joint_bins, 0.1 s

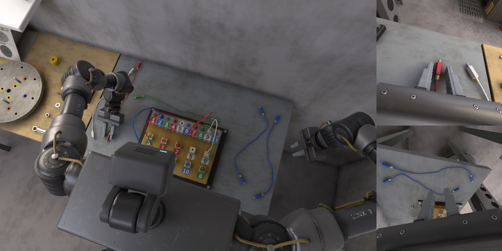R joints 98 62 -121 109 -59 12 21, 412 -381 197, -13 28 -95, -91 -42 0, 21. L joints 66 28 -138 64 -72 37 120, 274 411 15, -80 1 -60, 1 100 0, 26. Torso joints 894. Base. Camera 83 -101 1238, 27 13 -95, 31 -95 -4

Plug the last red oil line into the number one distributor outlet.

128 128 128 128 128 128 128 49 128 128 128 128 128 128 128 0 128 128 128 128
